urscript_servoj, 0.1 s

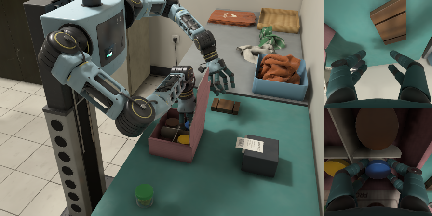R joints 55 10 -85 96 44 -91 -6, 402 47 50, 21 0 -98, 1 100 0, 37, tips 19 -27 130, 19 26 131, -19 28 131, -19 -29 131. L joints 57 76 -77 121 56 -45 -61, 492 251 121, 52 -24 -82, 43 90 0, 50, tips 19 33 131, 19 -33 131, -19 -33 131, -19 33 131. Torso joints 736. Base. Camera 595 -898 767, -26 79 -55, 95 32 0
servoj([0.9679, 0.1697, -1.4785, 1.6767, 0.7655, -1.5886, -0.1041]) # right
rq_move(171) # right
set_thumb([0.019, -0.027, 0.130]) # right
set_index([0.019, 0.026, 0.131]) # right
set_middle([-0.019, 0.028, 0.131]) # right
set_ring([-0.019, -0.029, 0.131]) # right
servoj([0.9903, 1.3308, -1.3493, 2.1120, 0.9825, -0.7887, -1.0681]) # left
rq_move(140) # left
set_thumb([0.019, 0.033, 0.131]) # left
set_index([0.019, -0.033, 0.131]) # left
set_middle([-0.019, -0.033, 0.131]) # left
set_ring([-0.019, 0.033, 0.131]) # left
set_torso([0.736])
set_base([0.000, 0.000, 0.0000])

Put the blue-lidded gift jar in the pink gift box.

servoj([0.9685, 0.1715, -1.4778, 1.6782, 0.7660, -1.5887, -0.1047]) # right
rq_move(205) # right
set_thumb([0.019, -0.023, 0.130]) # right
set_index([0.019, 0.020, 0.130]) # right
set_middle([-0.019, 0.020, 0.130]) # right
set_ring([-0.019, -0.021, 0.130]) # right
rq_move(141) # left
set_ring([-0.019, 0.033, 0.132]) # left
set_base([0.000, 0.000, -0.0002])
